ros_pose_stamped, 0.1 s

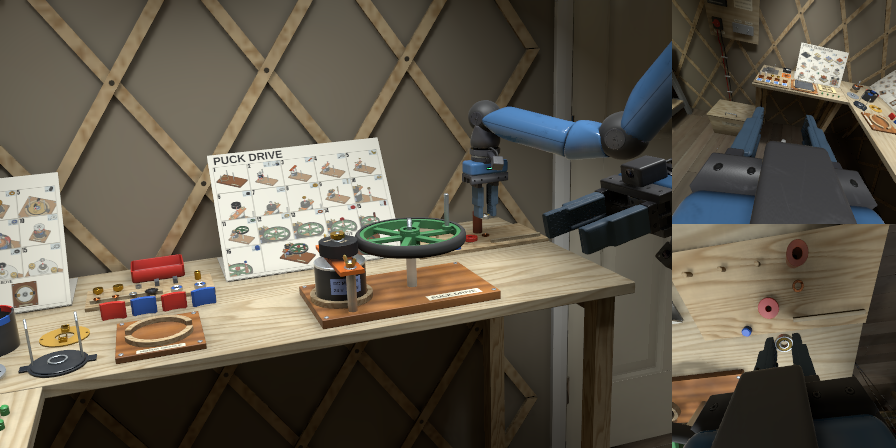R 519 -518 91, 1 0 -100, -90 -43 -1, 24. L 481 403 307, 89 41 -20, 42 -91 0, 56. Base. Camera 618 1168 531, 15 -95 -26, -99 -13 -7
right_pose: {position: {x: 0.5194, y: -0.5182, z: 0.0913}, orientation: {x: -0.845, y: 0.535, z: -0.005, w: 0.002}}
right_gripper: {position: 0.0241}
left_pose: {position: {x: 0.4814, y: 0.4025, z: 0.3073}, orientation: {x: -0.756, y: -0.166, z: -0.617, w: 0.138}}
left_gripper: {position: 0.0560}
base: {forward: 0.0000, left: 0.0000, turn_left: 0.000}

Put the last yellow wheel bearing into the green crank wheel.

right_pose: {position: {x: 0.5431, y: -0.4763, z: 0.1117}, orientation: {x: -0.866, y: 0.500, z: -0.002, w: 0.002}}
right_gripper: {position: 0.0003}
left_pose: {position: {x: 0.4819, y: 0.4027, z: 0.3070}, orientation: {x: -0.756, y: -0.166, z: -0.617, w: 0.138}}
